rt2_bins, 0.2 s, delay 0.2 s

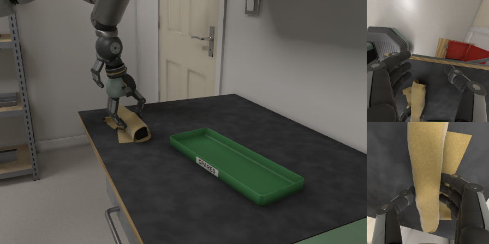R 477 -35 44, 24 1 -97, -97 1 -24, 40, tips 0 -30 145, 23 29 147, 0 28 147, -23 27 147. L 514 254 96, 1 -1 -100, 100 -1 1, 64, tips 0 42 145, 23 -40 147, 0 -40 147, -23 -40 147. Base. Camera 111 -976 407, 48 80 -35, 86 -51 2

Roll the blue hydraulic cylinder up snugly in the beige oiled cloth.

0 128 127 126 127 98 128 204 128 128 128 128 128 128 128 128 128 128 128 128 128 128 128 128 128 128 124 128 128 128 128 128 128 128 128 128 128 128 128 128 128 128
